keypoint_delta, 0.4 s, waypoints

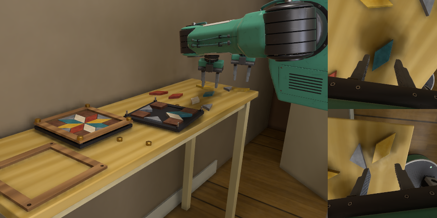R 399 348 1525, 0 100 0, 93 0 -36, 51. L 234 366 1448, 5 99 13, 95 0 -32, 52. Base. Camera 1280, 1 33 95, 100 -4 0

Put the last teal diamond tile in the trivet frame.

R500500500 L500533500 B500500500
